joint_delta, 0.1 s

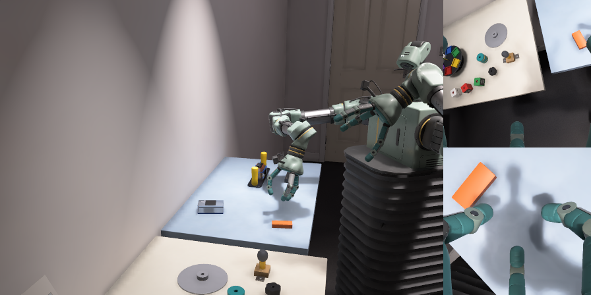R joints 81 27 -85 119 -153 104 -23, 495 -44 881, 39 15 -91, -11 -97 -21, 57, tips 0 -37 147, 32 18 147, -32 18 147. L joints 100 64 -45 140 -129 117 -72, 412 247 1177, 74 -23 -63, -31 -95 -2, 142, tips 0 82 147, 71 -41 147, -71 -41 147. Torso joints 304. Base. Camera 1034 1256 1483, -23 -93 -29, -97 24 -1

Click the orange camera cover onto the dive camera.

R483423493441479475632501t500500500i500501500m500501500 L498501501501500498501500 T501 B500500500
